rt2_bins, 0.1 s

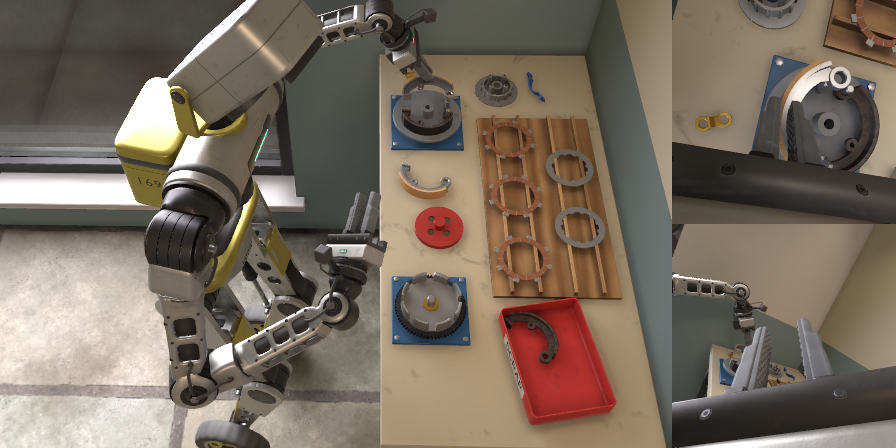R 299 15 269, 2 94 33, 75 -23 62, 27. L 321 521 105, 53 13 -84, 26 -97 1, 9. Base. Camera 483 -820 1435, -16 54 -82, 97 25 -2

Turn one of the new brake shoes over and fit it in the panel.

0 128 128 128 128 128 128 193 128 128 126 128 128 128 255 128 128 128
